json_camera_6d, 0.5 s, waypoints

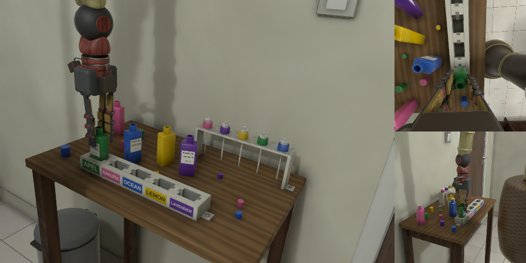R -252 12 815, -8 92 38, -53 29 -80, 29. Base. Camera 433, 9 -92 -38
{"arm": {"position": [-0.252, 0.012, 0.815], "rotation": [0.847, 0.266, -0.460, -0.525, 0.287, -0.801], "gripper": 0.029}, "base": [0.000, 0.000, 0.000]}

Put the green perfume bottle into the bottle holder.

{"arm": {"position": [-0.253, 0.007, 0.814], "rotation": [0.851, 0.265, -0.453, -0.517, 0.274, -0.811], "gripper": 0.042}, "base": [0.000, 0.000, 0.000]}
